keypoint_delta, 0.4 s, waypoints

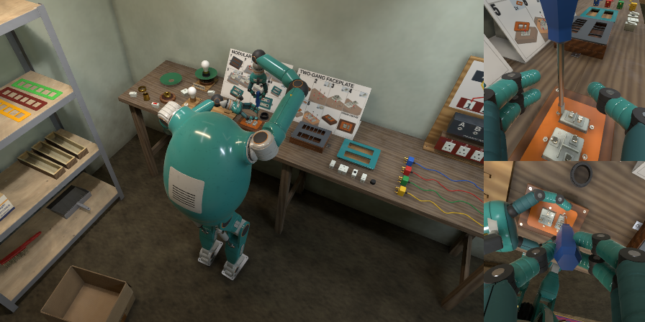R 83 1127 1536, 0 100 1, 100 0 -6, 14, tips 0 -15 145, 12 17 146, -12 15 146. L 77 1255 1532, 94 33 -11, -12 1 -99, 50, tips 0 34 145, 12 -33 147, -12 -33 147. Base. Camera 2171, 0 73 68, 100 0 0

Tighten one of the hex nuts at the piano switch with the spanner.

R501501497521501486480501521t500511496i500489496m500495499 L499501500500500495501500504t500499500i500500499m500500500 B500499500
